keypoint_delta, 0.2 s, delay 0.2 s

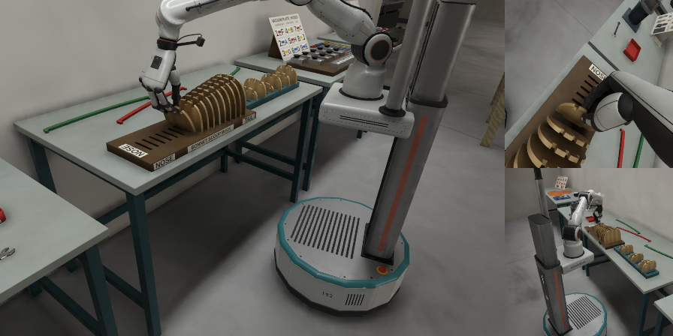R -250 449 1143, 17 92 36, -51 39 -76, 3, tips 21 55 177, 33 79 178, 8 78 178, -15 61 79, -31 59 72. Base. Camera 1381, 3 51 86, 100 -6 0

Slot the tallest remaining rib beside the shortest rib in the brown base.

R504497504491506489495501495t501514496i499493497m500494498r500500500l501499501 B500500500
